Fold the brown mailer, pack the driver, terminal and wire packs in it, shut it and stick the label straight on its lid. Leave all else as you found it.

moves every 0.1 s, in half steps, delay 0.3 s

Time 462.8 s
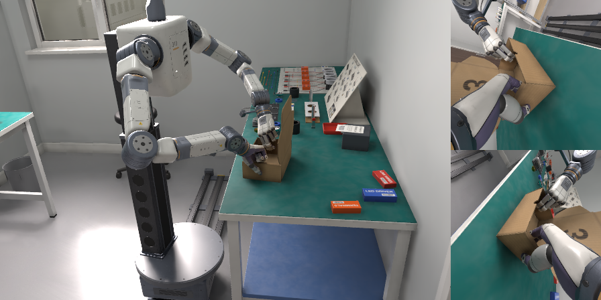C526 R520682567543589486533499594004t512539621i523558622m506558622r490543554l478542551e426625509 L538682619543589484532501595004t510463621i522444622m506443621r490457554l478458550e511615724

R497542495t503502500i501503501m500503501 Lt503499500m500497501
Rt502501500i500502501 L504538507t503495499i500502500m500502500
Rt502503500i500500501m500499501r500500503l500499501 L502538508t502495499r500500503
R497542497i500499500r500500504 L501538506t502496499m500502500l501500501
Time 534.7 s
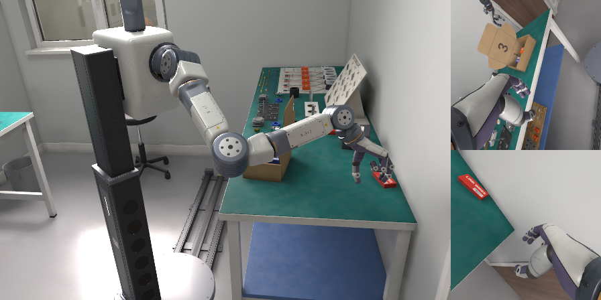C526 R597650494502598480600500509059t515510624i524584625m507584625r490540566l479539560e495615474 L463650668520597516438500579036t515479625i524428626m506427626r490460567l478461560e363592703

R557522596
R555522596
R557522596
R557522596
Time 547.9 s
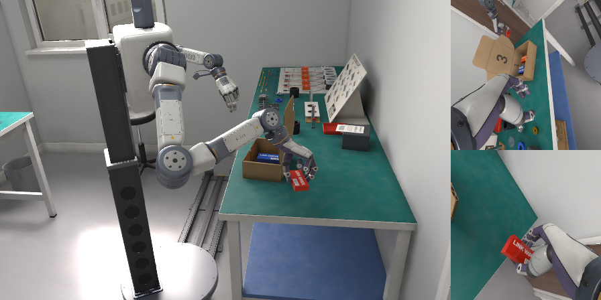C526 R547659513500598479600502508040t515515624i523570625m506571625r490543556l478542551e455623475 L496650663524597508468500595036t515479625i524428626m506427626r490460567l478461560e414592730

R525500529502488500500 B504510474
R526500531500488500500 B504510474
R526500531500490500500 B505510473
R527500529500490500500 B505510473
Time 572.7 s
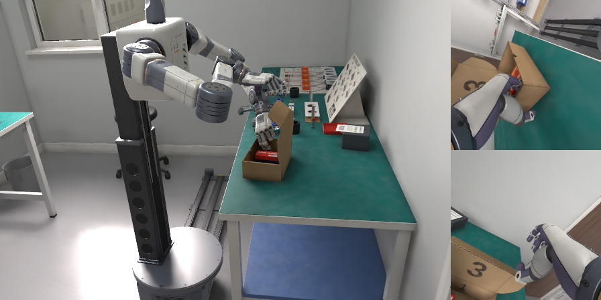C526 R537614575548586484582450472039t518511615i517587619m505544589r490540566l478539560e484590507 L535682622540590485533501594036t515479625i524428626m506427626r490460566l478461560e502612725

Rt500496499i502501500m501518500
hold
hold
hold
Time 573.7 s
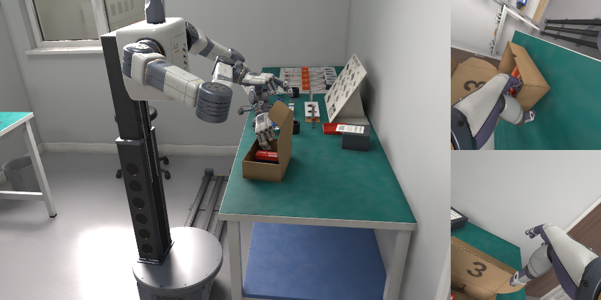C526 R537614575548586484582450472096t515490623i524604625m506604625r490540566l478539560e484590507 L535682623540590485533501594038t515480625i524427626m506426626r490460566l478461560e502612725

R506510429505496495500t499506500i500489500m500488500 L500422508496492501500
R507510431503496493500t500503500i499500500m500499500 L504430516492486502500r500500499
R505512441503496493500t500509500i499499500m500499500r500500499l501500499e434490456 L510450524486480503500
R505514452t500499500r499500500l501500500e447488465 L515468529483474506500
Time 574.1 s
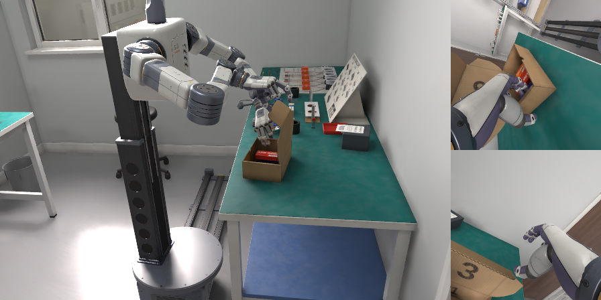C526 R538615567550586486581448472063t515510624i524587625m506588625r490540566l478539560e476588499 L535673623540591486532500595051t515486624i524420626m506421626r490459567l478461560e502609727

R503512460503498497500t500504500i500494500m500495500r500500499l500500499 L518482535481470506500
R504512462t500499500i501500500m500499500r500500501l500500501 L523486536479468505500
R502512463503498497500t500507500i500498500m500498500r500500499l500500499 L521488536479466505500
R504512464501498496500t500499500i500499500m500499500r500500501l500500501 L520488534479466505500
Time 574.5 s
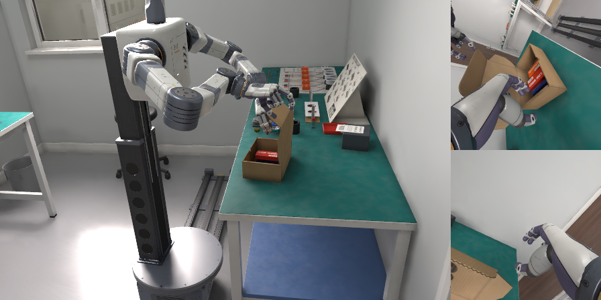C526 R539617555553584489580446473053t515515624i523583625m506584625r490540566l479539559e462586489 L536662627540590484519509598051t515487624i524420626m506421626r490460566l478461560e498603734

R504512464501498496500 L520488534479468507500
R502512465 L523488536479468507500
R502512465502498498500 L523488536479466505500
R503514467503498497500 L522488532479466505500
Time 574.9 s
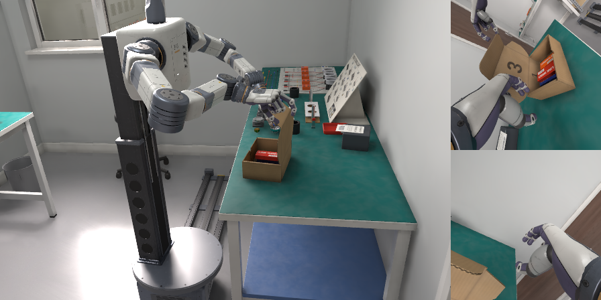C526 R540620547555583491579445473048t515518624i523581626m506581625r490540566l479539559e454586485 L541659634540589480496524597051t515487624i524420626m506421626r490459566l478461560e490601740

R503518469 L524488525479466505500
R502522475502500498500 L530486516481466504500
R503528485e491502498 L537486502479466507500
R503534493 L543484490479466507500
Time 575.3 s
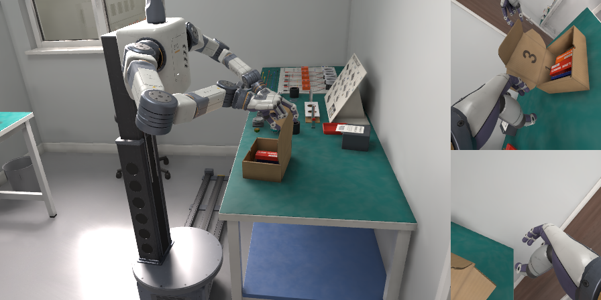C526 R540622541557582492578443473051t515514624i523580626m506580625r490540566l478539560e446586482 L545657641541588476473537589051t515487624i524420626m506421626r490459566l478461560e482602744

R502540500 L547482481479466505500
R501544504 L546482475481466504500
R501544504 L547480473481468504500
R501544506 L547480471479468505500
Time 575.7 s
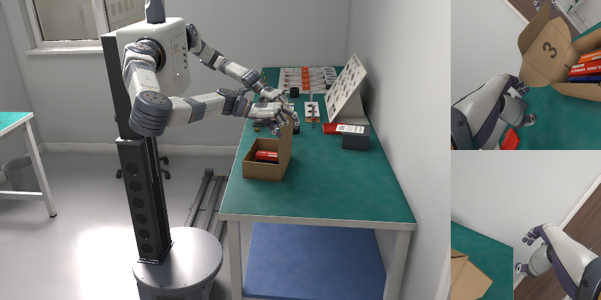C526 R541627537558581493577443473051t515514624i523580626m506580625r490540566l478539560e444586482 L552654642543586473452547574051t515487624i524420626m506421626r490459566l478461560e475613741

R503544505 L549480472479466505500
R503542505 L547482473481466506500
R501540504e510514506 L541484474482470504500
R500532502 L534486478484476504500
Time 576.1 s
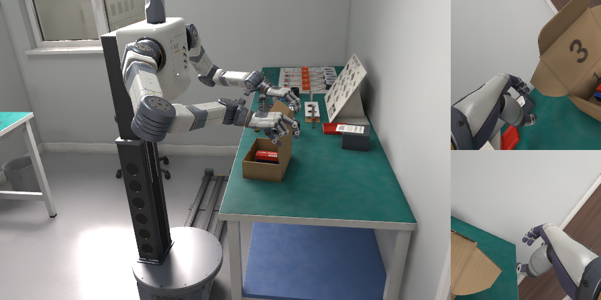C526 R541636538558581493578443473051t515514624i523580626m506580625r490540566l478539560e445591483 L562650636546584471436554554051t515487624i524420626m506421626r490459566l478461560e471631727

R500522502 L525490484488482503500
R500514502 L516492490494488501500
hold
hold
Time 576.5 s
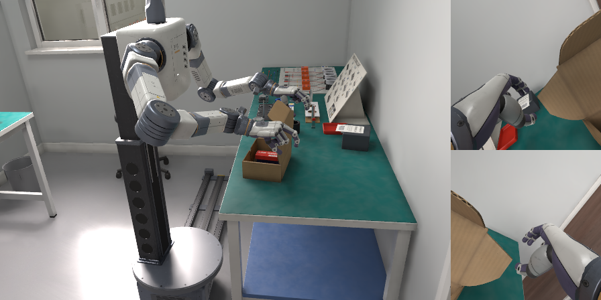C526 R541644539558581493577443473051t515514624i523580626m506580625r490540566l478539560e447594485 L570647631549582470424557532051t515487624i524420626m506421626r490459566l478461560e471644709

hold
hold
R500500500
hold
R498500500
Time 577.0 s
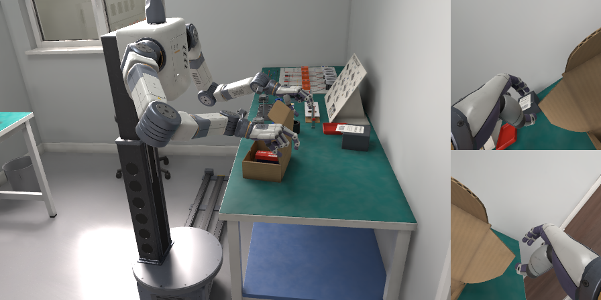C526 R541646539558581493577443473051t515514624i523580626m506580625r490540566l478539560e447595485 L572645630550581470422557527051t515487624i524420626m506421626r490459566l478461560e471646704

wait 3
R502500508 L498500492
R504500516 L496500484
R503500524 L492500475
R504500526 L488500474
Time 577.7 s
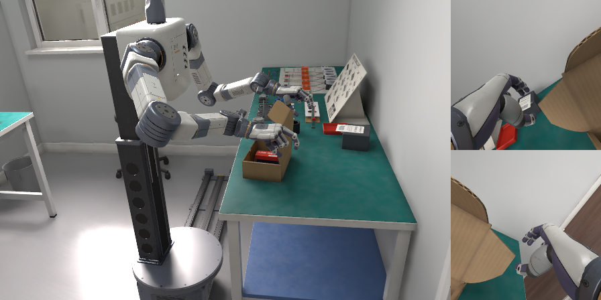C526 R541646539558581493577443473051t515514624i523580626m506580625r490540566l478539560e447595485 L572646630550581470422557527051t515487624i524420626m506421626r490459566l478461560e471646704

R498500525 L483500481
R492500520 L479502490e488500501
R486502518 L478502495e485500506
R484502518 L478504495498502500500e482502504
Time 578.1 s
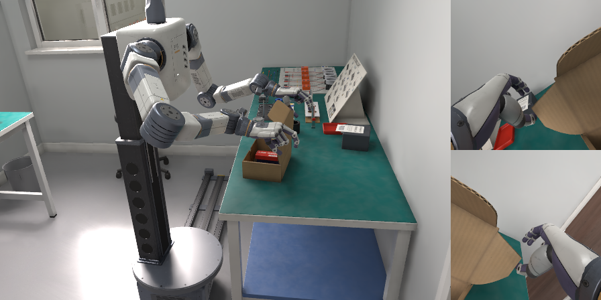C526 R542646543558581493577443473051t515514624i523580626m506580625r490540566l478539560e450597487 L571645626550581470422557527051t515487624i524420626m506421626r490459566l478461560e470648700

R484504518t504499501 L478504495t504500500e482506500
R486504520502500500500t506499501 L478504495t506500500
R486506522504498499500t508499501 L478504495498500500500
R486506522t511499501 L478506493496502501500t510500501
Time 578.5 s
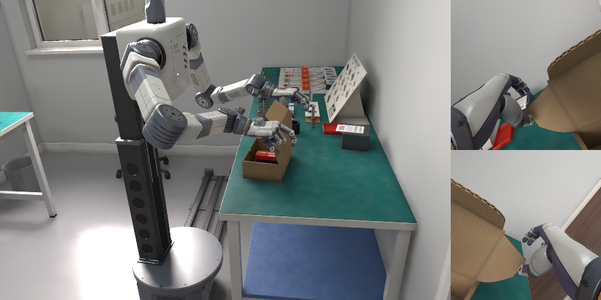C526 R540646546558581493577443473050t510515624i523580626m506580625r490540566l478539560e450598487 L567646625550581470423557527051t511486624i524420626m506421626r490459566l478461560e468648701

R488504519504498499500 L480504492t511501501
R493504516t514499501 L486504493t512501501
R498506511t513499500 L492506494497500503500t512501501
Rt511500500 L499506494t510500500
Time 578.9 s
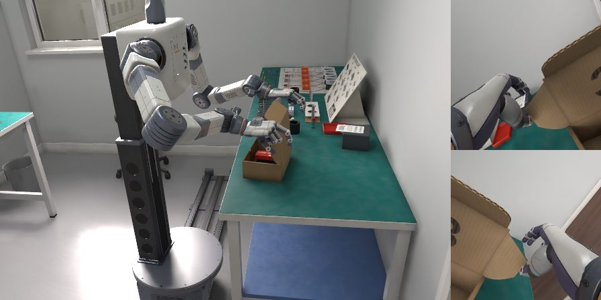C526 R537647548558581494578443474051t507514624i523580626m506580625r490540566l478539560e450600488 L563646625550581469423557528050t509486624i524420626m506421626r490459566l478461560e464648702

hold
hold
Rt503500500 Lt504500500
Rt501500500
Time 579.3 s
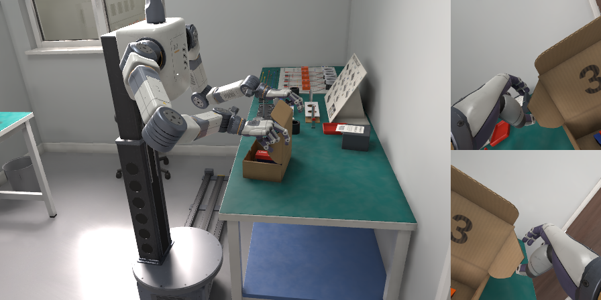C526 R535647551558581495578443474052t518513625i523580626m506580625r490540566l478539560e450601488 L561647624548581468423557528051t517487625i524420626m506421626r490459566l478461560e463648702

Rt500501500 Lt502500501
R498502502502500498500t499501500 L498502498498500500500
R493502504505498497500t499501500 L492504500494502501500t501500500
R486504509510494498500e488496494 L482506500490506502500t501499500
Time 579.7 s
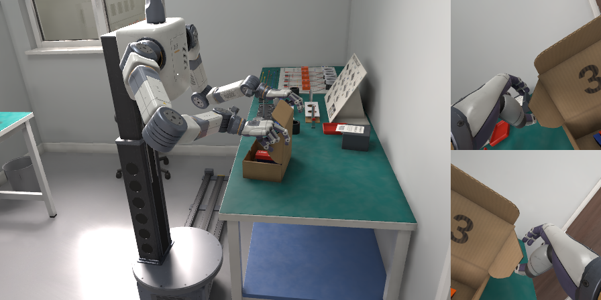C526 R535647551558581495578443473052t520513625i523580626m506580625r490540566l478539560e450601488 L561647624548581467423557528051t519486624i524420626m506421626r490459566l478461560e463648702

R479506517514490497500t500500499e482496492 L471506498486508503500t500500499
R477506524517486494500e480498494 L466506494483512506500
R478506530519484494500t501500500 L466504487481516506500
R487504532519482496500t500500501 L471504482483520508500t501501500
